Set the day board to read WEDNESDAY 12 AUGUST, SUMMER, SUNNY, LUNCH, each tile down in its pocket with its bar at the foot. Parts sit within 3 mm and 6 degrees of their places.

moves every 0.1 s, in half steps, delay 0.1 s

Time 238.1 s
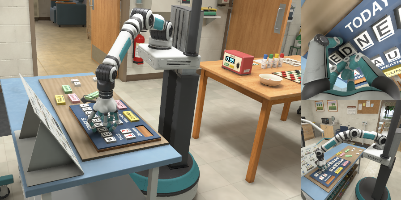C522 R459656562500600500590500545050t500454646i480507593m516522646r485522646l513504622e491546648

R483466565500516500500
R475476599500526500500
R471490624500532500500
R467496636500534500500
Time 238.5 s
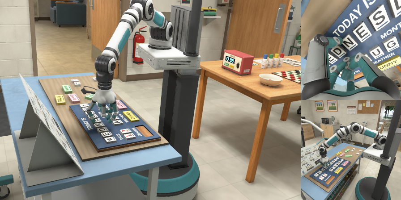C522 R456651574500600500594500534051t500454646i480507593m516522646r484521646l513504622e490534654

R467498636500534500500
R467498636502534500500
R467498638502534500500
R467498638502534500500
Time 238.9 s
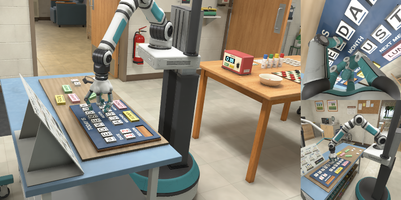C522 R449651602500600499600500509051t500454646i480507593m516522646r484521646l513504622e486518667

R467498638500534500500
R467498636500536500500
R467498636502534500500
R469498632502534500500
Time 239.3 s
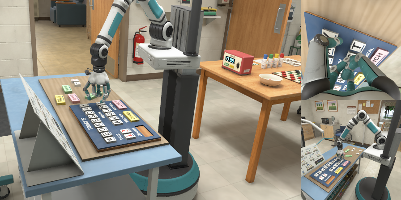C522 R441651631500600499599500483051t500454646i480507593m516522646r484521646l513504622e482508681

R469498628502532500500
R472500614502528500500
R477504597502524500500
R484514573502518500500
